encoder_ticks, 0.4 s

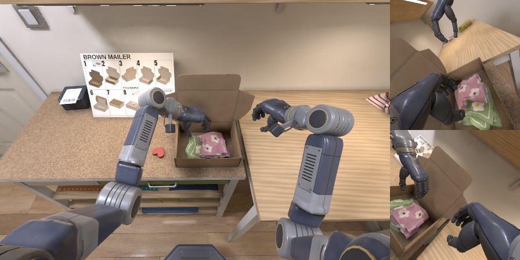R joints 25 24 -9 110 31 -87 -23, 520 -226 1007, 23 9 -97, 91 34 24, 30, tips 14 24 124, 21 69 125, 4 69 126, -13 70 121, -28 72 109. L joints -6 39 -7 69 44 -84 -57, 552 -12 918, 3 -14 -99, -28 95 -15, 51, tips 15 -14 125, 21 -80 126, 4 -81 125, -12 -77 122, -28 -84 110. Torso joints 624. Base. Head 0 51. Camera 110 -1 1479, 63 0 -78, 0 -100 0
2328,2317,1940,3299,2397,1055,1783,30,14,24,124,21,69,125,4,69,126,-13,70,121,-28,72,109,1979,2492,1971,2829,2546,1098,1401,51,15,-14,125,21,-80,126,4,-81,125,-12,-77,122,-28,-84,110,624,0,0,2048,2047,2629

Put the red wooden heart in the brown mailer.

2327,2317,1940,3299,2396,1055,1783,30,15,24,124,21,69,125,4,69,125,-13,70,121,-27,72,109,2001,2389,1991,3059,2387,1095,1685,66,15,-6,124,21,-87,126,4,-87,125,-12,-88,122,-29,-89,109,624,0,0,2048,2048,2627
